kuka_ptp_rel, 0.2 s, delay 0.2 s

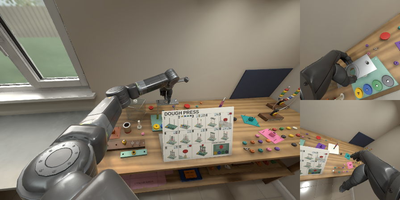R joints 114 31 -77 66 -95 86 -158, 587 -177 497, 0 0 -100, 96 26 0, 96, tips 15 -12 123, 21 106 124, 4 106 125, -13 107 122, -28 104 102. L joints 78 41 -69 71 51 -91 72, 604 343 200, -11 -14 -98, -67 -72 18, 43, tips 16 -16 124, 24 -74 125, 7 -75 125, -10 -43 56, -22 -42 51. Torso joints 355. Base. Head 40 36. Camera 64 57 643, 61 52 -60, 64 -77 -1

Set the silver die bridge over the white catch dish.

L: PTP_REL {A1 -2.38, A2 -0.41, A3 -0.22, A4 -0.89, A5 -1.17, A6 2.49, A7 0.62}
L: GRIP(28.3)
L: SET_index({index_x 0.3, index_y -1.1, index_z 0.4})
L: SET_middle({middle_x 0.0, middle_y -1.4, middle_z 0.8})
